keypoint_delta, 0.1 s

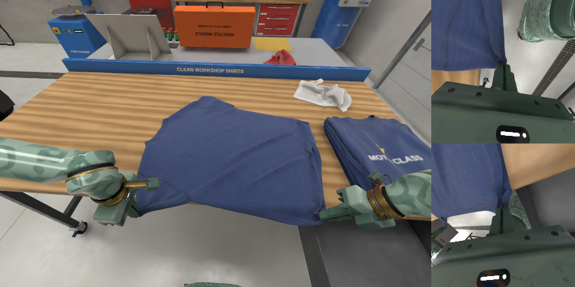R 302 483 159, -46 88 9, 83 46 -30, 3. L -221 474 167, 0 100 1, -6 1 -100, 3. Base. Head 3 49. Camera 1332, 0 75 66, 100 0 0

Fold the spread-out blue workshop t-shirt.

R499500500504503499496499502 L499499497500501503500501494 B500500500
